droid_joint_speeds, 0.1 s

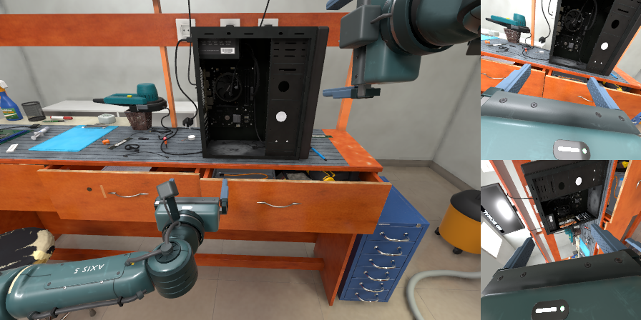R joints 144 50 -104 123 64 -63 -15, 488 -139 1346, 95 19 -25, -24 -5 -97, 110. L joints 60 35 -81 122 -25 -84 -96, 538 96 1069, 100 0 0, 0 -100 -1, 110. Torso joints 405. Base. Head 0 29. Camera 120 0 1360, 88 0 -48, 0 -100 0

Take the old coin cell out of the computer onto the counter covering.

[-0.02, -0.01, -0.01, -0.02, -0.01, 0.02, -0.01, 0.00, 0.00, -0.01, 0.00, -0.03, 0.01, 0.02, 0.01, 0.00, 0.000, 0.293, 0.032, -0.07, 0.00, 0.00]
